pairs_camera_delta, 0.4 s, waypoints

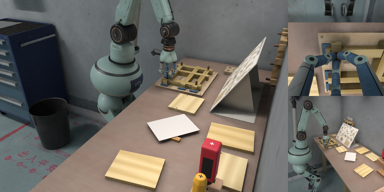R 128 -113 1349, 0 85 53, 86 -27 44, 5, tips 0 -9 145, 10 5 145, -10 5 145. Base. Camera 620, -2 -87 -48

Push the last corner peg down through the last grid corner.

position x=-2 y=-15 z=-6 rotation rx=+0.1 ry=-0.1 rz=+0.2 grip=+29 thumb thumb_x=+0 thumb_y=-19 thumb_z=+1 index index_x=+16 index_y=+9 index_z=+1 middle middle_x=-16 middle_y=+10 middle_z=+1 | base forward=+0 left=+0 turn_left=+0.0
